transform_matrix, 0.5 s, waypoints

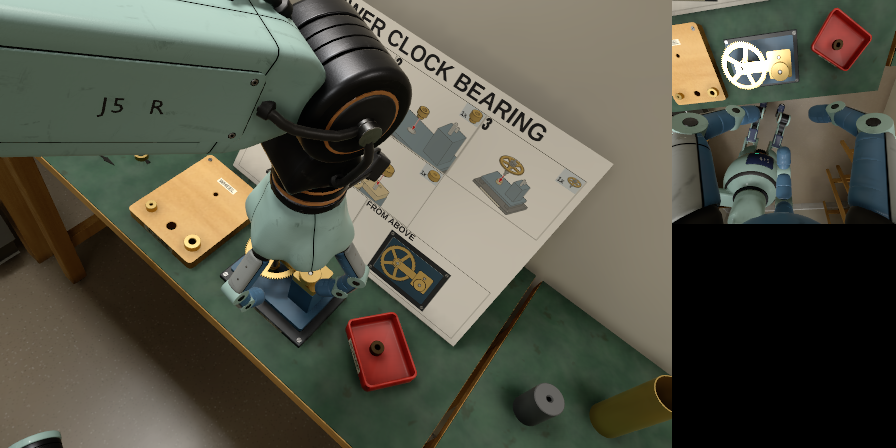R 499 15 163, 0 1 -100, -21 -98 0, 60, tips 0 -38 139, 33 19 139, -33 19 139. Base. Camera 361 -188 612, 39 44 -81, 88 -43 19
matrix: 0.977 -0.211 -0.003 0.499 -0.211 -0.977 0.005 0.015 -0.004 -0.005 -1.000 0.163; gripper: 0.060; thumb: 0.000 -0.038 0.139; index: 0.033 0.019 0.139; middle: -0.033 0.019 0.139
base: 0.000 0.000 0.000

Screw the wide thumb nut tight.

done
